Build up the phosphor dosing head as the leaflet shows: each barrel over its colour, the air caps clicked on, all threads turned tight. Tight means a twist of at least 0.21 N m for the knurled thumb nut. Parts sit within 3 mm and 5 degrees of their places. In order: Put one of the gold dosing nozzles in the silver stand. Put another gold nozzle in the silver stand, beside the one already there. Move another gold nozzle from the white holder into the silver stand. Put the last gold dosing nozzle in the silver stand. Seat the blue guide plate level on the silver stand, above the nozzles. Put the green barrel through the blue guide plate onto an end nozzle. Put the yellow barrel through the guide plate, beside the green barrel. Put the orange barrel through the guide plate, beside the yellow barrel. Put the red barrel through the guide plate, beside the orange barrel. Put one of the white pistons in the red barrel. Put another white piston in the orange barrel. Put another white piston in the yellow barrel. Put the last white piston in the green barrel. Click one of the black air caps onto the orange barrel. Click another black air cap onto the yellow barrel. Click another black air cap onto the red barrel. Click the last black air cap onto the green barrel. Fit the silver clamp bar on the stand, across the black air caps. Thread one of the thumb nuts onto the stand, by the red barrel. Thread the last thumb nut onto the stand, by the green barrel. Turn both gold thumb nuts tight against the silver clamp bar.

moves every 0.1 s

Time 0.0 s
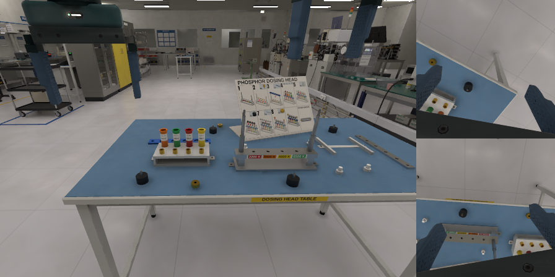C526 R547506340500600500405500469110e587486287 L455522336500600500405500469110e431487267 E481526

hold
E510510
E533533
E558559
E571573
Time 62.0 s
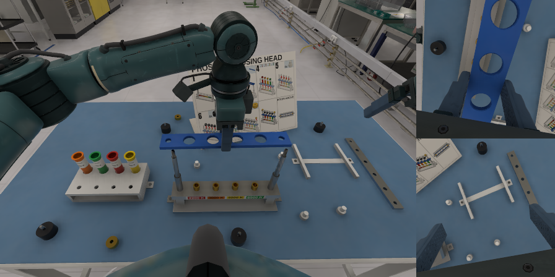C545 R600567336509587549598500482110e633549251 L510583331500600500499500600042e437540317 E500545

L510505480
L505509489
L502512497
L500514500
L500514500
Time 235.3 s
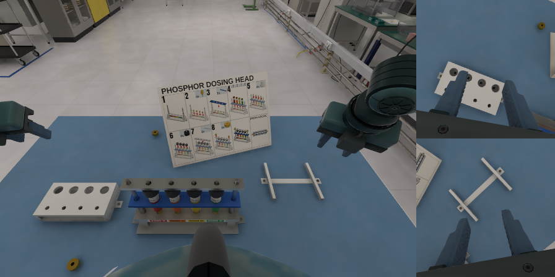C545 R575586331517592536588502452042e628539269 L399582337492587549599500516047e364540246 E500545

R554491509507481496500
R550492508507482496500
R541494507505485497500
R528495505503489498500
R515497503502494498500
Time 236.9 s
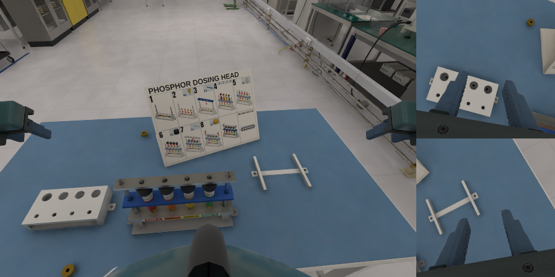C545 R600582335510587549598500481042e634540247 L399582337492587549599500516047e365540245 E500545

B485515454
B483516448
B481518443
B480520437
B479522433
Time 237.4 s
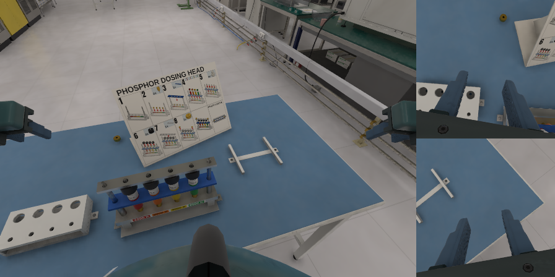C545 R600582335510587549598500481042e634541249 L399582337492587549599500516047e365540244 E500545

B478523429
B477524425
B475525421
B474526419
B474527417
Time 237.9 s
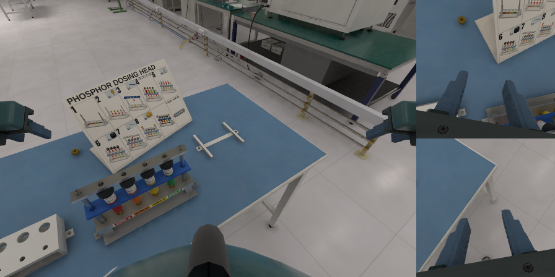C545 R600582335510587549598500481042e634541250 L399582337492587549599500516047e365540244 E500545

B474528415
B473528414
B473528413
B473528413
B474528414
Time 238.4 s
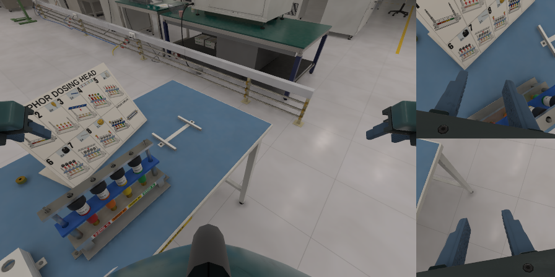C545 R600582335510587549598500481042e634541250 L399582337492587549599500516047e365540244 E500545

B474528416
B474527417
B475526419
B476525423
B477524426
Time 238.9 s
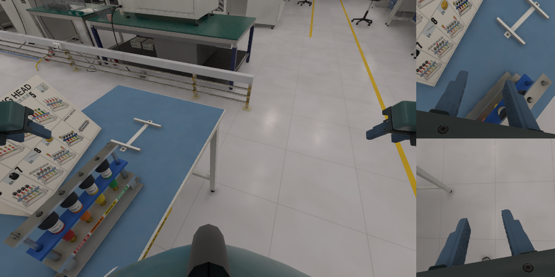C545 R600582335510587549598500481042e634541249 L399582337492587549599500516047e365540244 E500545

B478522430
B479521434
B480519439
B482518444
B484516449
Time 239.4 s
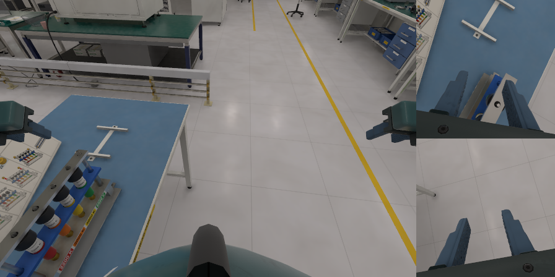C545 R600582335510586549598500481042e634541248 L399582337492587549599500516047e365540245 E500545

B486514455
B487512462
B489510468
B492508474
B494505481
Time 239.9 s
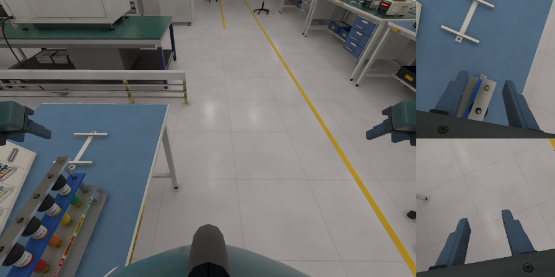C545 R600581335510586549598500481042e634541245 L399582337492587549599500516047e365541246 E500545

B496503489
hold
hold
hold
hold
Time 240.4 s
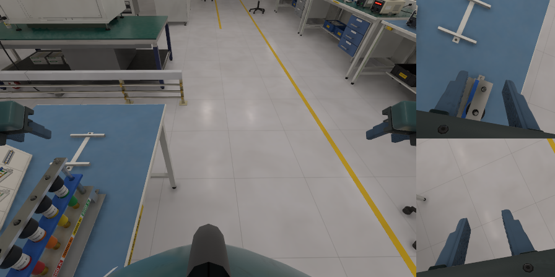C545 R600582335510587549598499481042e634540244 L399582337492587549599500516047e364540246 E500545

hold
E502500
E518500
E548500
E581500
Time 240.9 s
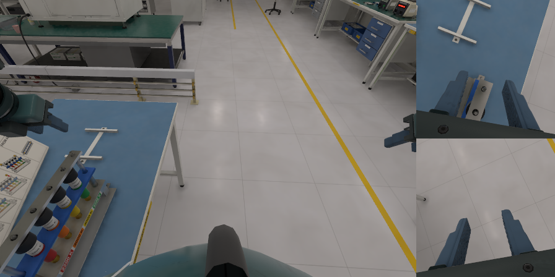C545 R611582324515587548596499471042e634540230 L411582347497587550600500506047e367540261 E506545

E605500
E611500
E597500
E566500
hold
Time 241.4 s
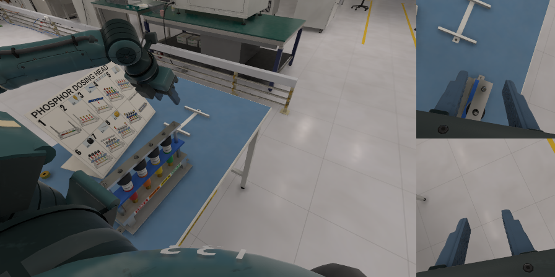C545 R640582260536587535571499429042e616540166 L475582376521587545591500458047e395540320 E534545

hold
hold
hold
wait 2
L494501499499496500500
L487503498499490500500
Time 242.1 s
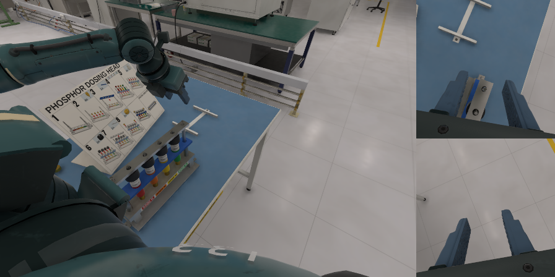C545 R640582256537587534569499427042e614540163 L478582376521587545590500457047e397541323 E536545

L476506496498482500500
L467509494497475500500
L459511493496469500500
L455512491495466500500
L453512490495464500500
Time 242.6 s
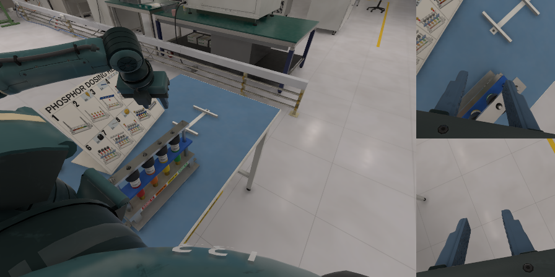C545 R640582256537587534569500427042e614540163 L460587373500589545600499503047e392542316 E536545

L454512490495464499500
L454512490496464499500
L454512489496464499500e491504483
L454512489496464498500e492507483
L455512489496465497500e491505482
